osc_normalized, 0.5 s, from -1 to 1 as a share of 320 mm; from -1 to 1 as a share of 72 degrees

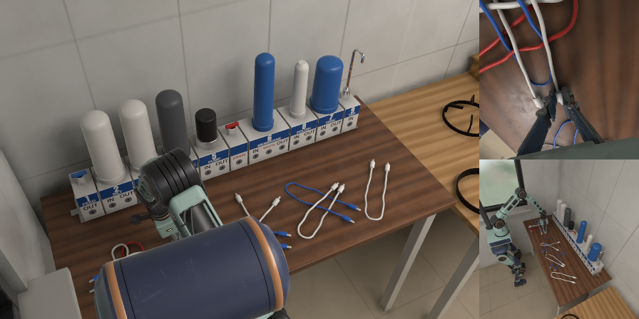R 528 37 23, 0 -18 -98, 100 -4 1, 14. Base. Camera -308 193 1298, 62 -27 -74, -40 -92 -1

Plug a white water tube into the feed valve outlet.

[0.041, 0.057, 0.256, -0.005, 0.000, 0.051, 1.00, 0.000, 0.000, 0.000]
